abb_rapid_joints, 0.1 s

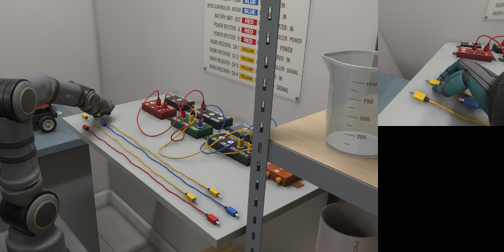R joints -22 -6 17 119 16 11 43, 402 339 10, 1 71 -71, 100 -2 0, 2, tips 14 29 104, 14 51 104, 5 36 58. Torso joints 323. Base. Camera -134 -864 511, 56 73 -39, 80 -61 0
MoveAbsJ [-22.4,-5.8,17.2,119.1,16.0,11.3,43.3], vmax, fine, tool0;
g_MoveTo 2.4;
Set_thumb [13.6,28.5,103.6];
Set_index [13.5,50.6,104.4];
Set_middle [4.9,36.4,57.9];
Set_torso [322.8];
Set_base [0.0,0.0,0.0];

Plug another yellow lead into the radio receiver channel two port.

MoveAbsJ [-22.5,-5.8,17.1,119.2,16.2,11.2,43.1], vmax, fine, tool0;
g_MoveTo 0.0;
Set_thumb [12.6,31.7,102.4];
Set_index [13.5,47.7,103.3];
Set_middle [4.9,36.4,55.8];
Set_base [0.0,-0.1,0.0];
